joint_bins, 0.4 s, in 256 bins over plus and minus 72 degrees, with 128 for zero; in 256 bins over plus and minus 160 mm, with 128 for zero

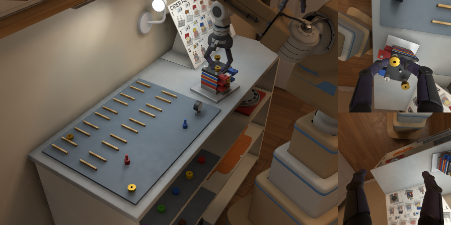R joints 132 10 -116 96 -69 38 84, 387 -134 267, 0 0 -100, 0 100 0, 126, tips 0 -74 146, 0 74 147. L joints 118 25 -127 108 -60 16 22, 386 230 134, 0 0 -100, 83 55 0, 18, tips 0 17 146, 0 -17 146. Torso joints 504. Base. Camera -532 1046 871, 66 -43 -62, -54 -84 0

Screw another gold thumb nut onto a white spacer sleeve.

128 128 128 128 128 128 128 255 128 128 128 128 128 128 127 128 130 128 126 127 48 7 128 128 128 128 128 128 128 128 128 128
